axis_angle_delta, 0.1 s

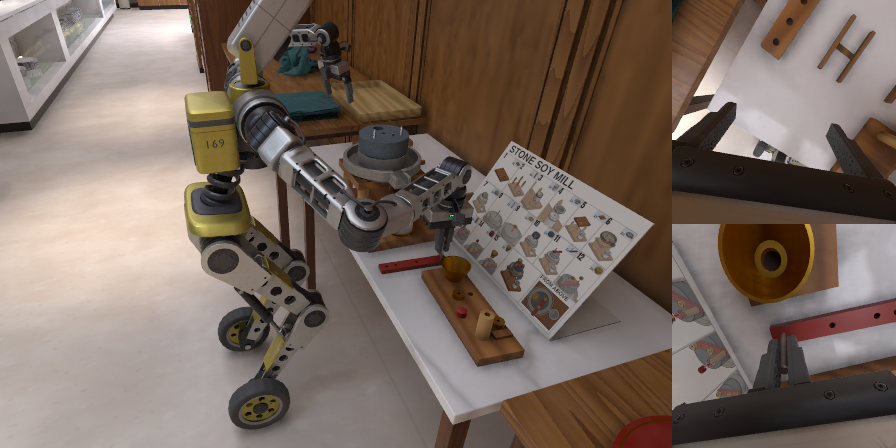R 438 -368 50, 0 0 -100, -100 7 0, 9. L 385 302 252, 24 9 -97, 34 -94 0, 110. Base. Camera -108 -1144 697, 27 80 -54, 95 -31 1

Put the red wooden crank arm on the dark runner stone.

right position: 0.1 0.1 1.0; rotation: 0.01 -0.99 -0.16 0.1; gripper: 0.0
base: 0.0 0.0 0.0
